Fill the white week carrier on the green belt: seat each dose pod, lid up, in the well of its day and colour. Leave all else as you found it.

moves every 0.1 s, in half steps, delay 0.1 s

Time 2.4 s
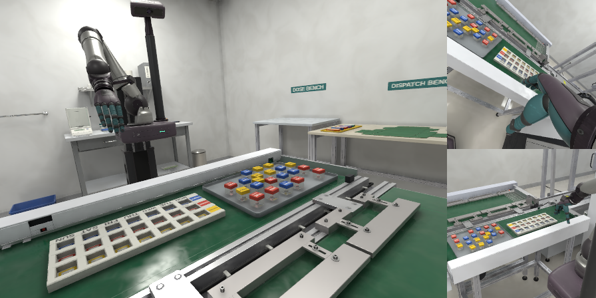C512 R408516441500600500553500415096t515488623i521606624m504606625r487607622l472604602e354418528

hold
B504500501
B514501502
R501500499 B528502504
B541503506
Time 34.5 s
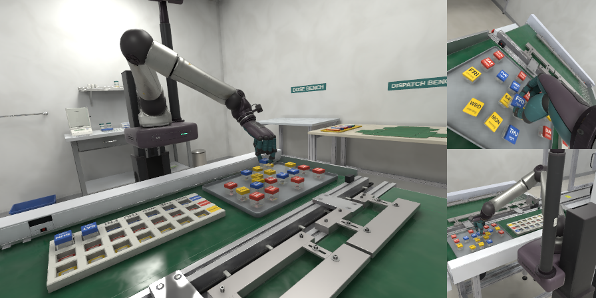C512 R525552430500600500566500425014t515526624i515566625m507545563r490542556l478542551e435456426

R371500419500504500500e371476506
R371500419500504500500e375476516
R372500417500506500500e379478523
R374500419
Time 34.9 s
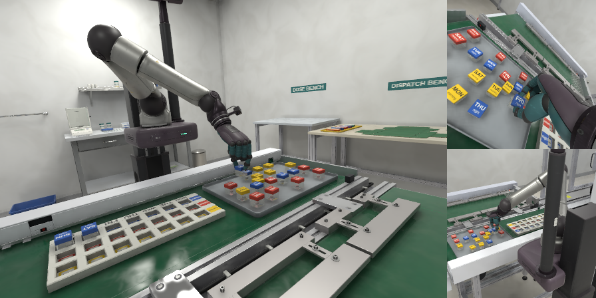C512 R506552417500600500565500424014t515526624i515566625m507545563r490542556l478542551e412451428

R374500419501504501500
R372502420501504501500
R372500420500506500500
R374500419
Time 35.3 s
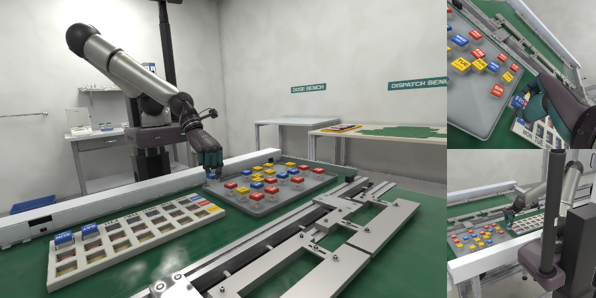C512 R483553403500600500563500422014t515526624i515566625m507545563r490542556l478542551e395447436

R372500417500504500500
R372500417500504500500e453478544
R374500419500506500500e462480539
R374500419t500514496r500501499e452500531
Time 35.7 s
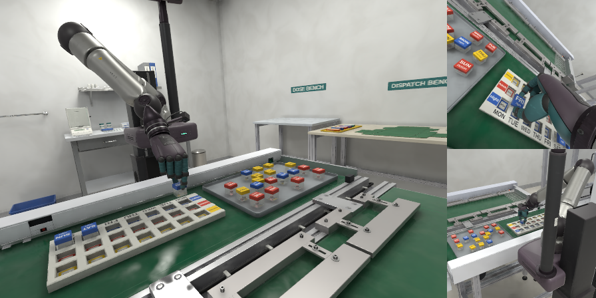C512 R461553388500600501560501420014t515526624i515566625m507545563r490542556l478542551e386443444

R372498417497506500500e424534525
R375498420e397568523
R387500430500504500500
R407500442500504500500
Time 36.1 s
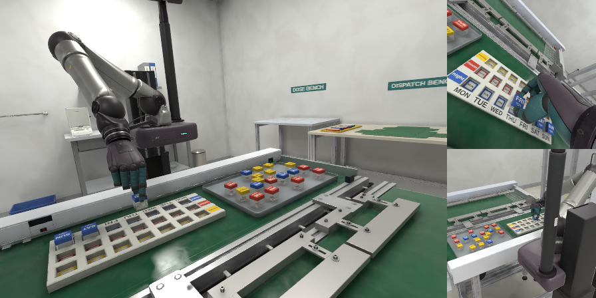C512 R439553374500600500558500418014t514526624i515566625m507545563r490543556l478542551e371452448

R435500460
R457498475499502501500
R478498488
hold
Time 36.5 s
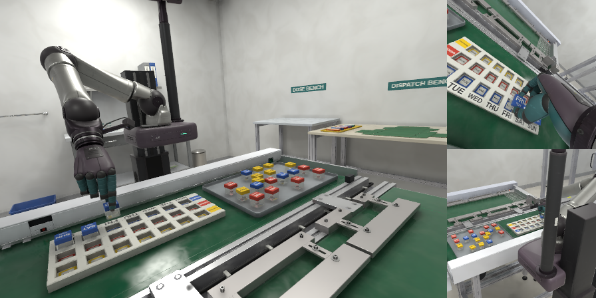C512 R430553368500600500557500418014t514526624i515566625m507545563r490543556l478542551e364458450

hold
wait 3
R503498503
R504498504
hold
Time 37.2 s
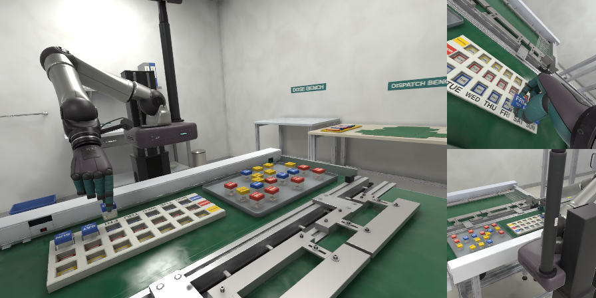C512 R430553368500600500556500417014t514526624i515566625m507545563r490543556l478542551e365458450

hold
hold
R501514501
R501526501
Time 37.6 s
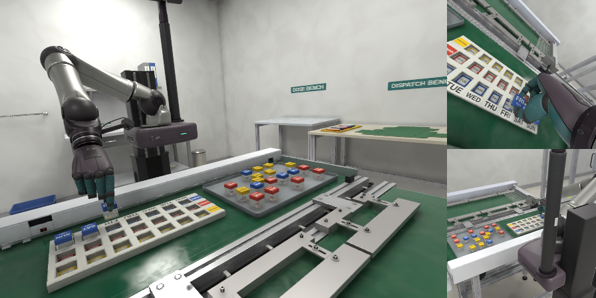C512 R430555368500600500557500418014t514526624i515566625m507545563r490543556l478542551e365458449

R501536501e500520486
R501534501e500520486
R500530500e502516487
R500524503e505510490
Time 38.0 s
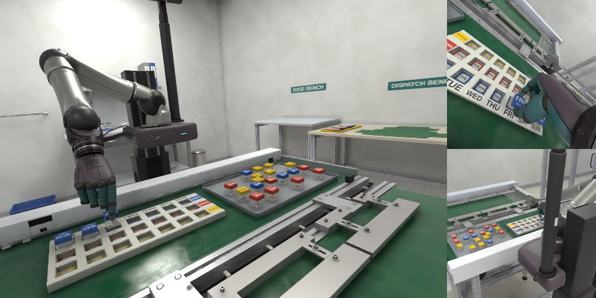C512 R430560368500600500557500418014t514526624i515566625m507545563r490543556l478542551e365461447

R500518503e504508493
R500514503e503506494
Re502504496
hold
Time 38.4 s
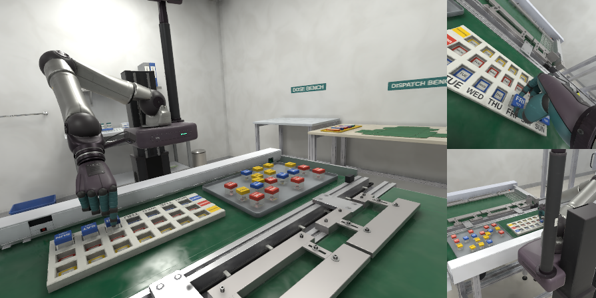C512 R430563368500600500557500418014t514526624i515566625m507545563r490543556l478542551e366462446

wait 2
Rt501507498i501493498
Rt500500501i500499500
Rt500498500i500502500
Rt500496500i500504500
hold
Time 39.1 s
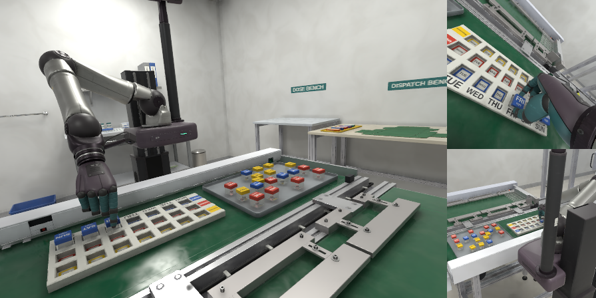C512 R430563368500600500557500418020t514523624i515569625m507545563r490543556l478542551e366462446

R501500501t500499500
Ri500502500m500499505r500498504l500498504
Rm500498507r500499504l500499503
R500492503t501500500m499498507r500499507l501498505
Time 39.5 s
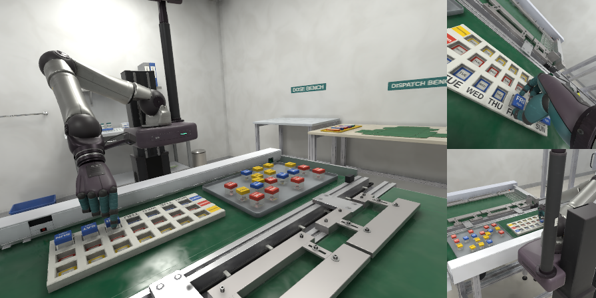C512 R430563368500600500557500418020t514522624i515571625m507544569r490541560l478540554e366462446

R501482501m499500506r500499505l501500503
R505470506m500500502r500500503l500500503
R512460513m500500502r500500502l500500502
R528460526m500500502r500500502
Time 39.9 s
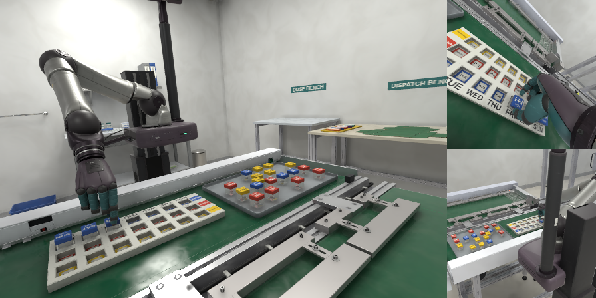C512 R431559368500600500556500417020t515522624i515572625m506543572r490541564l478540558e366460447

R547466544501498499500l501500501
R566478558l501500501
R580490570r500500501e589414495
R587496577500498500500l500499501e596420491
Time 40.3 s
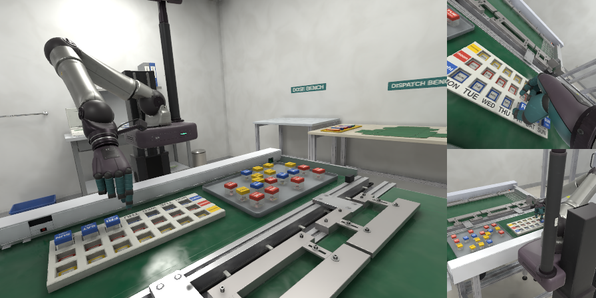C512 R441555377500600500557500418020t515522624i515572625m506543574r490541566l479540559e375448447

R592500583e564456489
R595500586500498500500e523498484
R601502589
R606500592
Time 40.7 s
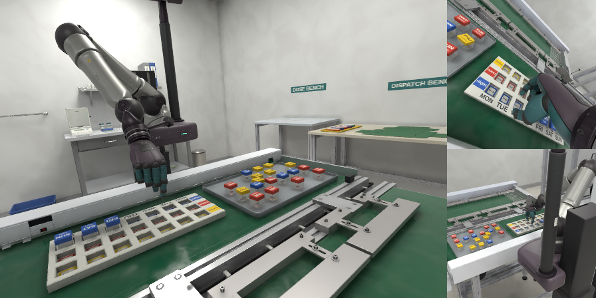C512 R458555391500600500558501419020t515522624i515572625m506543574r490541566l479539560e383444445

R612500595499498499500
R613500597
R613502597
R613502599500498500500
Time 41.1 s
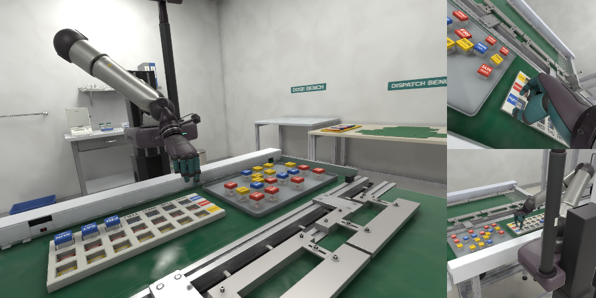C512 R478556408500600500559500419020t515522624i515572625m506543574r490541566l479539560e389451436

R613504599
R610504599500498500500
R612504598500498500500
R610502599
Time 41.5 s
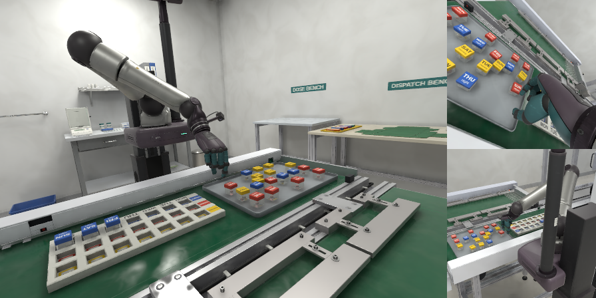C512 R498557424500600500560500420020t515522624i515572625m506543574r490541566l479539560e407456426

R602502591500498500500
R587502577500496500500e611526486
R563502558
R543500539
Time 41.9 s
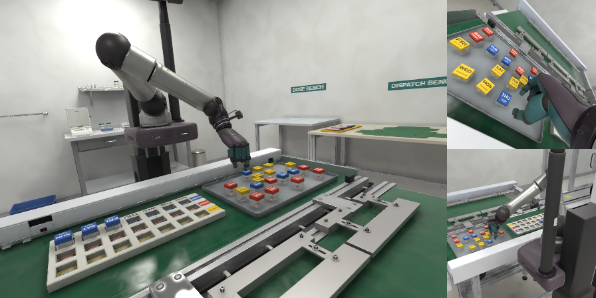C512 R514557438500600500561500421020t515522624i515572625m506543574r490541566l479539560e428460423

R522500523
hold
hold
hold
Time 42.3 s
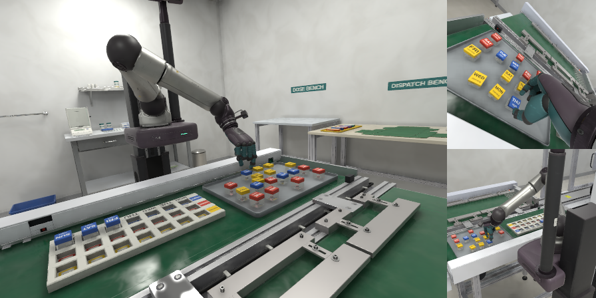C512 R517557441500600500561500421020t515522624i515572625m506543574r490541566l479539560e432461423

R499498501
hold
R497498500
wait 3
R497512500t500497500i500502500
R497526500500498500500t500496500i500503500
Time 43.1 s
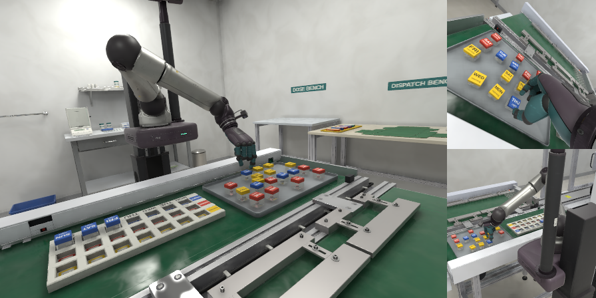C512 R517558441500600500561500421021t515522624i515573625m506543574r490541566l479539560e432461423

R497534500
R499530501
R499518501
R499508501
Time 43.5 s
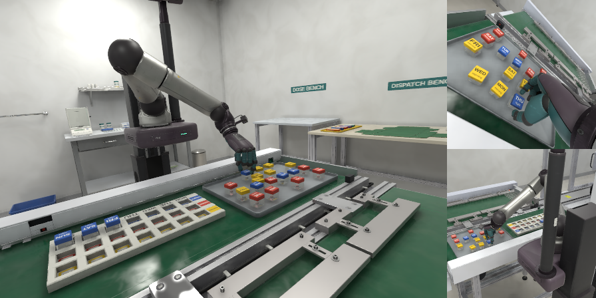C512 R517563441500600500562500422026t515518624i515575625m506543574r490541566l479539560e433465422

hold
hold
hold
Rt500506500i500495500
hold
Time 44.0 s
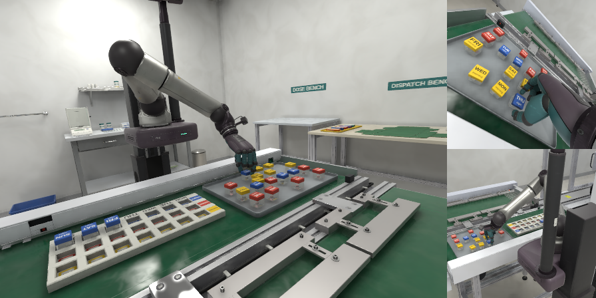C512 R517564441500600500562500422024t515520624i515574625m506543574r490541566l479539560e433465421

Ri500495500
Rt500504500i500495500
Rt500503500i500495500
Rt500503500i500494500
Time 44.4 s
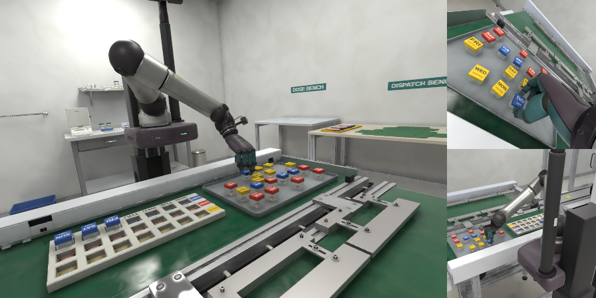C512 R517564441500600500562500422015t515525624i515568626m506543574r490541566l479539560e433465421

Rt500502500i500496499
Rt500508498i501492497m500500498r500500498l500501498
Rt501514496i502488496m500500497r500500497l501500497
Rt501515496i502487496m500500497r500500497l501501497
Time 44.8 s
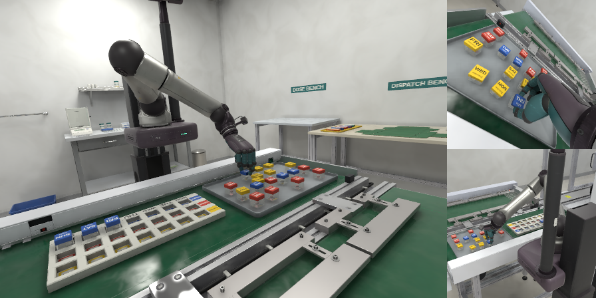C512 R517564441500600500562500422014t515526624i515566625m506543572r490541564l479539558e433465421

R499496501m500500497r500500497l501501497
R499490501m500500497r500500497
R497482500m500500497r500500497l500500498
R497468500m500500497r500500497l500500498
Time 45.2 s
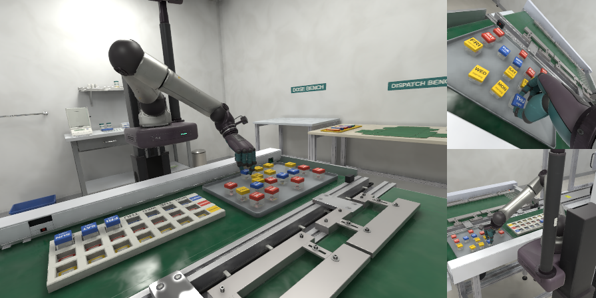C512 R517562441500600500562500421013t515526624i515566625m506544568r490540560l479540554e433464422

R497458500e480474508
R492454494m500500497r500501497l500501498
R479458484
R460468466
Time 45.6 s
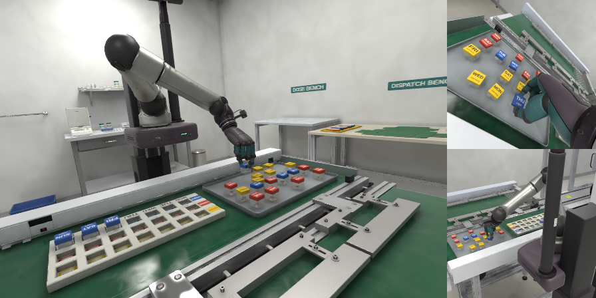C512 R516555440500600500562500421013t515526624i515566625m507544565r490541557l478541552e428459424

R441478452500502500500m500501498r500501499l500501499
R417488433e392480514
R399494416
R388498408501502499500r499501499
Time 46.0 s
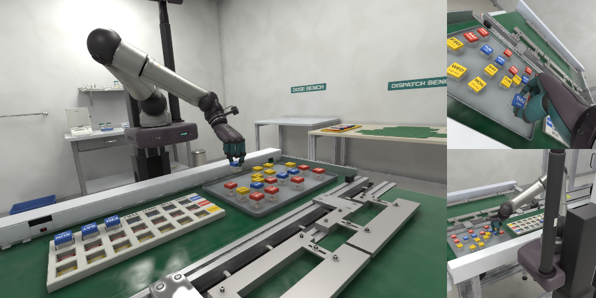C512 R503552429500600500561500421014t515526624i515566625m507545563r490542557l478542551e411455426

R384500403
R384500403500502500500
R384500403500502500500
R387500403499504499500
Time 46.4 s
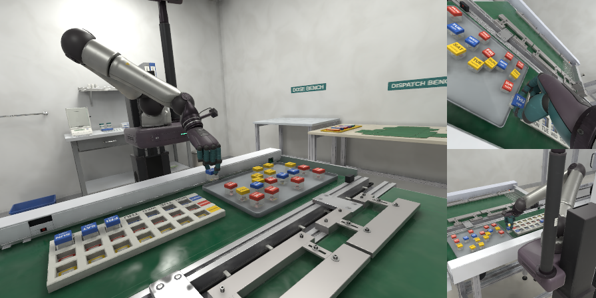C512 R483553412500600501560501420014t515526624i515566625m507545563r489543556l478542551e391451435

R387500403
R385502405e448480549
R385500405499502501500e465476544
R385500405e479476536
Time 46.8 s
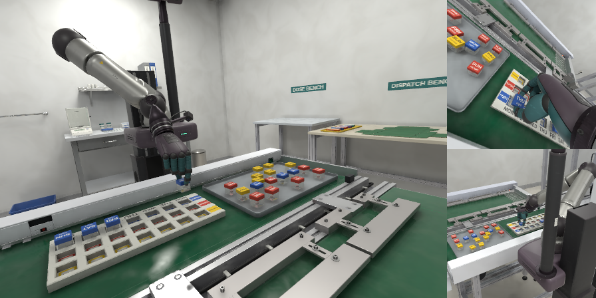C512 R463553395500600500559500419014t515526624i515566625m507545563r489543556l478542551e381447444

R388498405500504500500e478488526
R401500415e464512517
R414498430e449536510
R439500450e452540507
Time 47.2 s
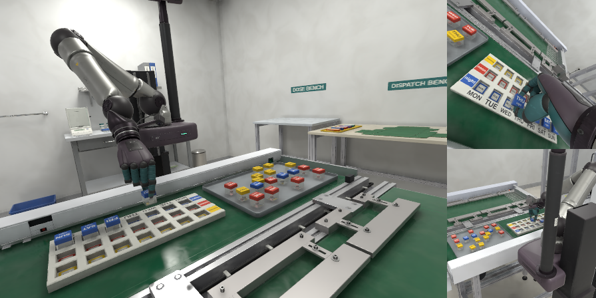C512 R445553379500600501558500418014t515526624i515566625m507545563r489543556l478542551e375448448

R460498469497500500500e466532505
R481500485e483518502
R493498496e493506501
hold
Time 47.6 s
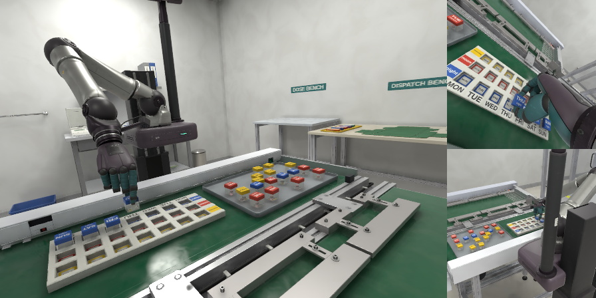C512 R440554375501600500558500418014t515526624i515566625m507545563r489543556l478542551e370452449

hold
hold
R500498503
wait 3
R501512501
R501526501
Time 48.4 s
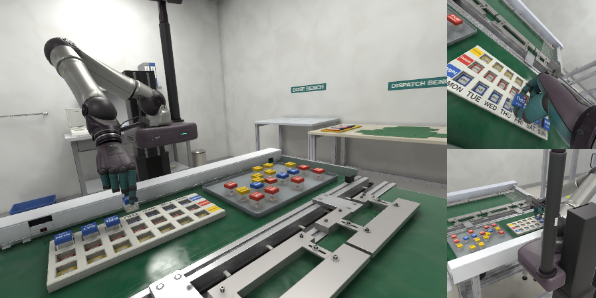C512 R440554375500600500558499418014t515526624i515566625m507545563r489543556l478542551e370452448

R501536501501498501500
R501536501
R501532501
R500526503
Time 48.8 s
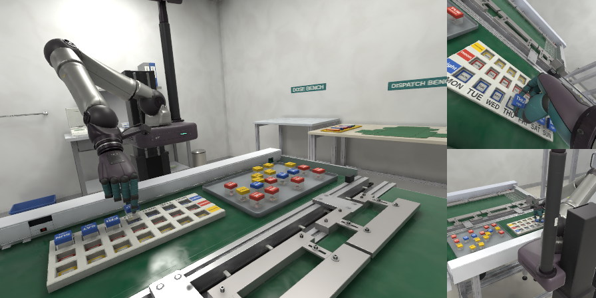C512 R440560375500600500558500419014t515526624i515566625m507545563r489543556l478542551e372454445

R500518503t502514496
R500514503
hold
hold
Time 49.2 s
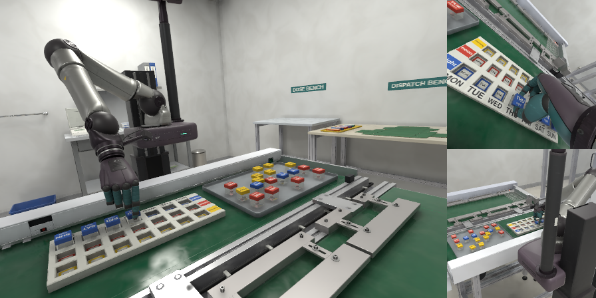C512 R440563375500600500558500419014t515527624i515566625m507545563r489543556l478542551e374455443

hold
Rt501510498i501490498
Rt500503499i500497499
Rt500499500i500501500
Rt500497500i500503500
R499500501
hold
R499496501t500499500i500501500m500499503r500499502l500499502
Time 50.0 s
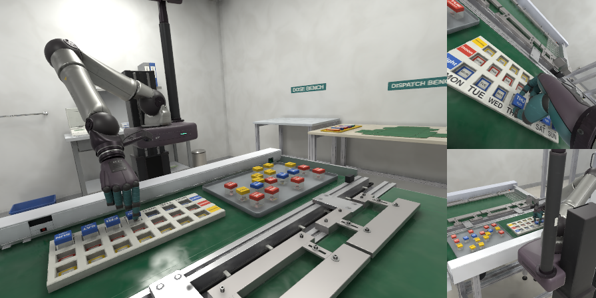C512 R440564375500600500558500419018t515524624i515570625m507545563r489543556l478542551e374455443

R501488501t500499500i500501500m500499507r500499504l501498503
R503476503t500498500i500501500m500499507l501498505
R510466507i500501500m500500506r500499506
R522460515m500500502e502480514
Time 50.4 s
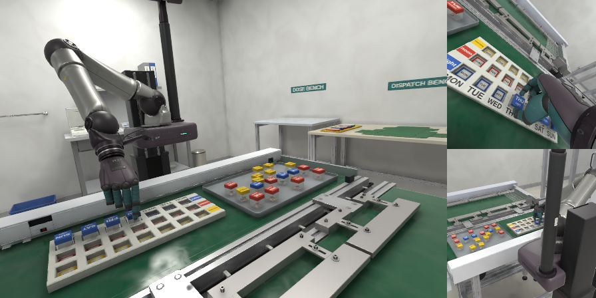C512 R440560375500600500558500419020t515522624i515571625m507543571r490541561l479540556e373453445

R546462525500498500500m500500502r500499504l500500502e524468505
R571472537500496500500m500500502e550458494
R600484551500494500500r500500502l500500502e574454482
R621494561500494500500m500501502e574474471
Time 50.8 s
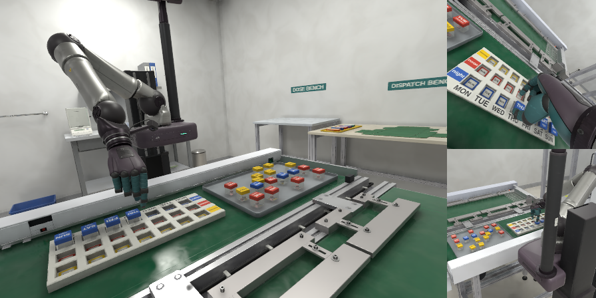C512 R449556379500600500559500420020t515522624i515572625m507543573r490540565l478540558e381447444

R634498569e562500461
R637500569499496499500l501500501
R637500569499496499500
R637500569499496499500
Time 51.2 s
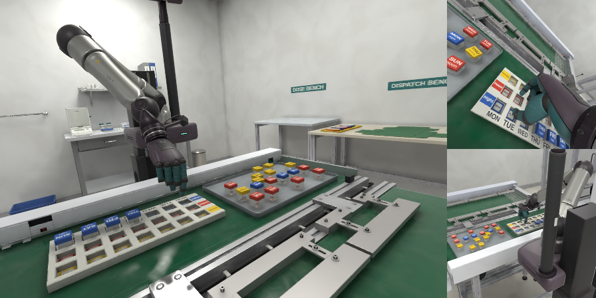C512 R472556390500600500562500421021t515522624i515572625m507544574r490540566l479539559e391448437

R638500570500496500500
R639502572500496500500
R638502570500494500500
R638502570e611532464
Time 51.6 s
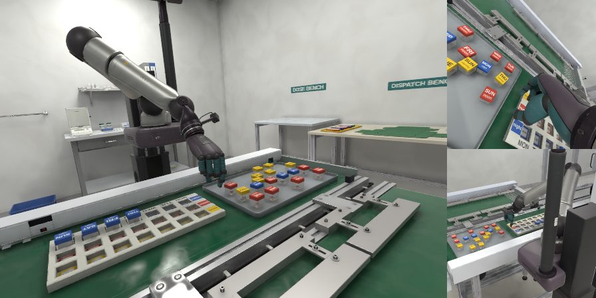C512 R499556403500600500564500423021t515522624i515572625m507544574r490540566l479539559e407453428

R637502569500496500500e615534471
R635502570500496500500e621534479
R635502570499494499500e625532489
R634502569e625532498
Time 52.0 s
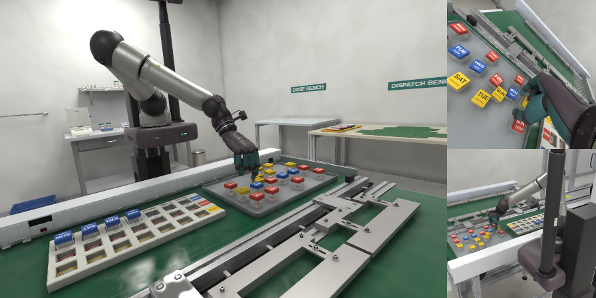C512 R521557414500600500566501425021t515522624i515572625m507544574r490540566l479539559e428459424

R619502561499496499500e613532503
R599502552500496500500e592528507
R570500536500496500500
R545500524
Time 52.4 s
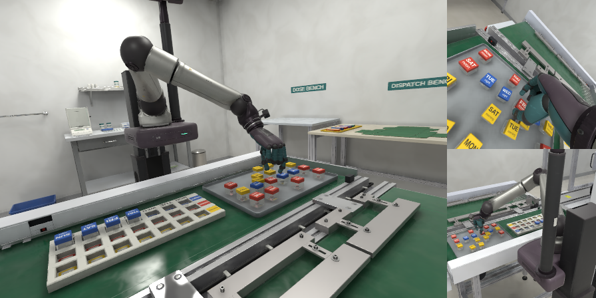C512 R541557424500600500568500427021t515522624i515572625m507544574r490540566l479539559e445464425

R522498512
hold
hold
hold
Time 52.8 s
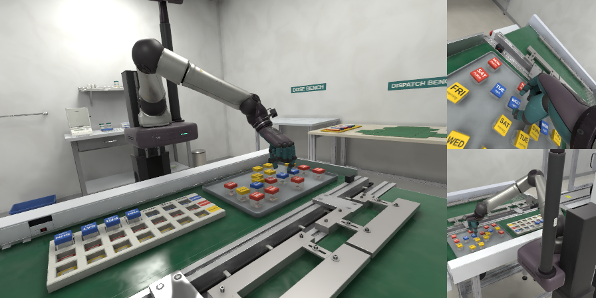C512 R546557426500600500569500427021t515522624i515572625m507544574r490540566l479539559e448464425

hold
hold
hold
R496498498
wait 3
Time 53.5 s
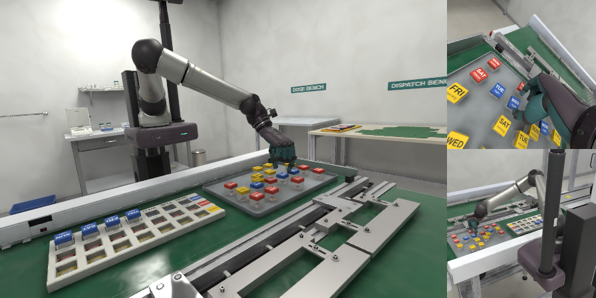C512 R546557426500600500569500427021t515522624i515572625m507544574r490540566l479539559e448464425

hold
R497512500t500497500i500503500
R496526501
R496534501i500503500
R497530500
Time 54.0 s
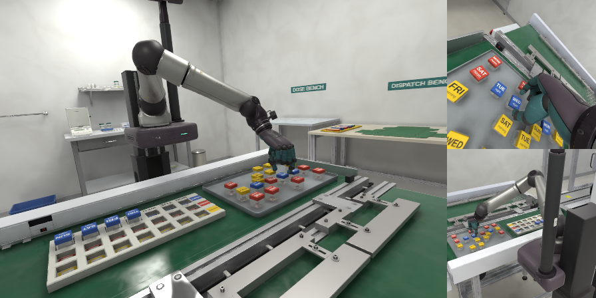C512 R545561426500600500569500427025t515519624i515575625m507544574r490540566l479539559e449466425

R497518500
hold
R499500501
hold
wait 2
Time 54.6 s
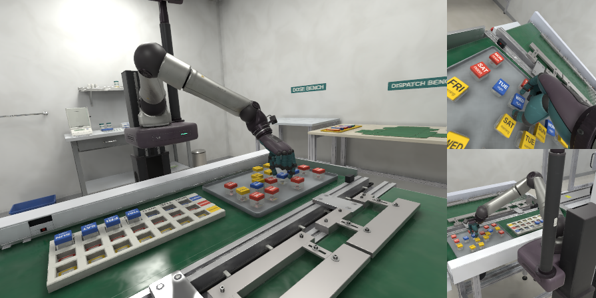C512 R545563425500600500569500427025t515519624i515575625m507544574r490540566l479539559e450467424

Rt500505500i500496500
hold
Ri500496500
Rt500503500i500496500
Ri500496500
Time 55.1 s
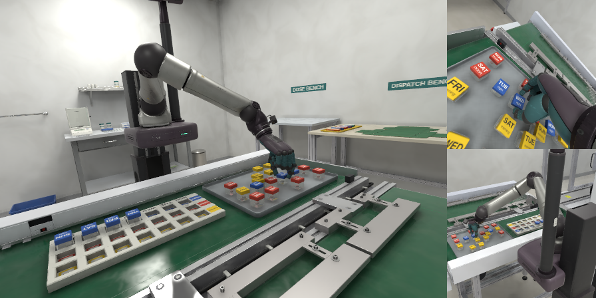C512 R545563425500600500569500427017t515524624i515570625m507544574r490540566l479539559e450467424

Rt500502500i500496500
Rt500503500i500495500
Rt500499500i500499500
Rt500504500i501495499m500500499r500500499
Rt501510498i502490497m500500497r500500497l500500497
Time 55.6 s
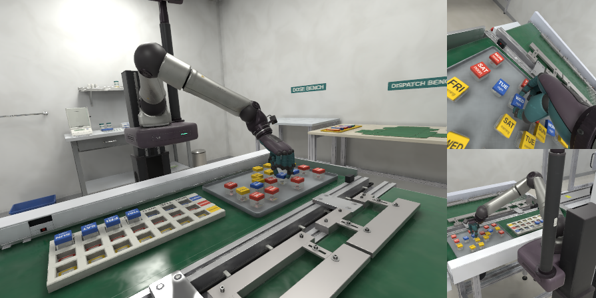C512 R545563425500600500569500427016t515525624i515567625m507544574r490540566l479539559e450467424

Rt501514496i502487496
R499492501t501513497m500500497r500500497
R499482501t501514497i501487497m500500497r500500497l501501498
R497466500m500500497l501501498
